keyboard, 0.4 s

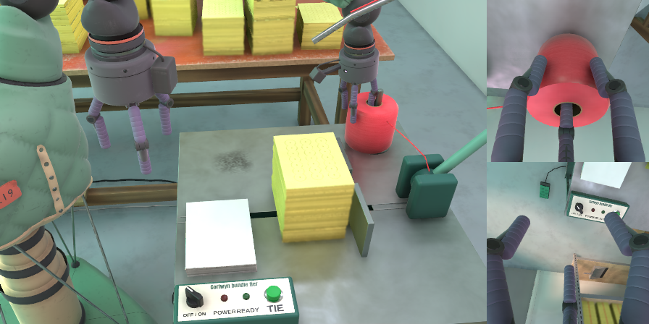R -146 398 536, 2 100 1, 65 -2 76, 86. L 252 604 949, 9 100 2, -63 5 77, 54. Camera 705, -1 62 78, 100 1 0

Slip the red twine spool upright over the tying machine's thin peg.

R> d18 f44 i3 e3 l4 x23 L> a12 r33 s3 k2 q1
